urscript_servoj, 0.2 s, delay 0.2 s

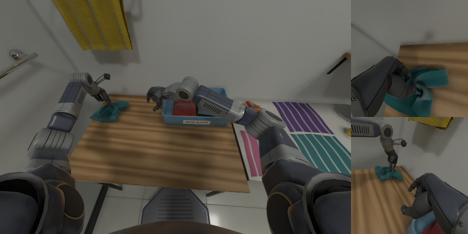R joints 18 69 -75 88 61 -49 36, 519 122 187, -6 43 -90, 79 57 22, 27, tips 15 18 124, 15 76 125, 6 44 74, -10 40 66, -21 39 59. L joints 42 68 -55 43 46 -71 28, 648 426 71, -12 -24 -96, -83 -51 24, 14, tips 15 -26 124, 15 -67 125, 6 -43 73, -10 -40 66, -21 -39 59. Torso joints 501. Base. Head 0 52. Camera 109 1 615, 61 0 -79, 0 -100 0
servoj([0.3132, 1.2025, -1.3111, 1.5317, 1.0604, -0.8554, 0.6209]) # right
rq_move(182) # right
set_thumb([0.015, 0.018, 0.124]) # right
set_index([0.015, 0.076, 0.125]) # right
set_middle([0.006, 0.044, 0.074]) # right
set_ring([-0.010, 0.040, 0.066]) # right
set_little([-0.021, 0.039, 0.059]) # right
servoj([0.7356, 1.1805, -0.9571, 0.7592, 0.8014, -1.2360, 0.4881]) # left
rq_move(219) # left
set_thumb([0.015, -0.026, 0.124]) # left
set_index([0.015, -0.067, 0.125]) # left
set_middle([0.006, -0.043, 0.073]) # left
set_ring([-0.010, -0.040, 0.066]) # left
set_little([-0.021, -0.039, 0.059]) # left
set_torso([0.501])
set_base([0.000, 0.000, 0.0000])
set_head([0.0003, 0.9083])

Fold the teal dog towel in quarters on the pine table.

servoj([0.3135, 1.2025, -1.3111, 1.5331, 1.0594, -0.8558, 0.6221]) # right
set_thumb([0.015, 0.017, 0.124]) # right
set_middle([0.007, 0.044, 0.075]) # right
servoj([0.7670, 1.1700, -0.9646, 0.8317, 0.7814, -1.2428, 0.4950]) # left
rq_move(214) # left
set_thumb([0.015, -0.024, 0.124]) # left
set_index([0.015, -0.069, 0.125]) # left
set_ring([-0.010, -0.041, 0.065]) # left
set_base([0.000, 0.000, 0.0002])
